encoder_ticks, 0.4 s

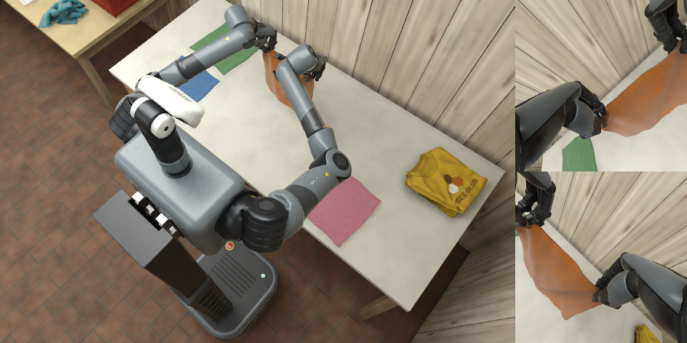R joints 62 15 -56 77 29 -76 57, 665 82 1165, 0 1 -100, 99 17 0, 0, tips 17 36 125, 24 52 125, 6 53 126, -13 48 121. L joints 31 44 -20 98 39 -75 22, 661 280 1163, -1 1 -100, -99 14 1, 0, tips 17 -44 121, 25 -59 125, 6 -61 125, -13 -52 121. Torso joints 872. Base. Camera -95 -410 2230, 30 32 -90, 66 -75 -4
2751,2222,1411,2929,2383,1184,2692,0,17,36,125,24,52,125,6,53,126,-13,48,121,2397,2545,1824,3158,2497,1195,2295,0,17,-44,121,25,-59,125,6,-61,125,-13,-52,121,872,0,0,2048

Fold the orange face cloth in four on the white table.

2790,2188,1413,2826,2402,1228,2662,0,23,78,103,22,26,112,6,38,118,-13,48,121,2449,2529,1810,3076,2506,1217,2266,0,22,-72,105,23,-37,115,6,-47,119,-13,-52,121,872,0,0,2048
